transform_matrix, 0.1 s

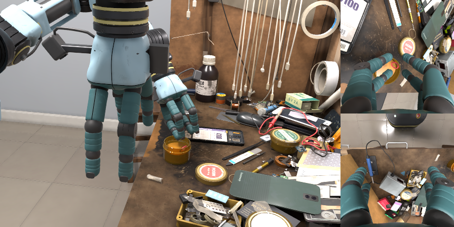R 449 -100 218, 0 0 -100, 0 100 0, 112, tips 19 -66 131, 19 66 131, -19 66 131, -19 -66 131. L 514 203 74, 45 -36 -81, 33 -78 53, 17, tips 19 17 131, 19 -17 131, -19 -17 131, -19 17 131. Camera 543 -437 417, -9 90 -43, 99 12 4
right matrix: -1.000 0.001 -0.002 0.449 0.001 1.000 -0.002 -0.100 0.002 -0.002 -1.000 0.218; gripper: 0.112; thumb: 0.019 -0.066 0.131; index: 0.019 0.066 0.131; middle: -0.019 0.066 0.131; ring: -0.019 -0.066 0.131
left matrix: 0.830 0.326 0.452 0.514 0.505 -0.783 -0.363 0.203 0.236 0.529 -0.815 0.074; gripper: 0.017; thumb: 0.019 0.017 0.131; index: 0.019 -0.017 0.131; middle: -0.019 -0.017 0.131; ring: -0.019 0.017 0.131

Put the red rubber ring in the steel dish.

right matrix: -1.000 0.001 -0.002 0.449 0.001 1.000 -0.001 -0.100 0.002 -0.001 -1.000 0.218
left matrix: 0.775 0.509 0.375 0.516 0.628 -0.687 -0.365 0.204 0.072 0.518 -0.852 0.072; thumb: 0.019 0.016 0.131
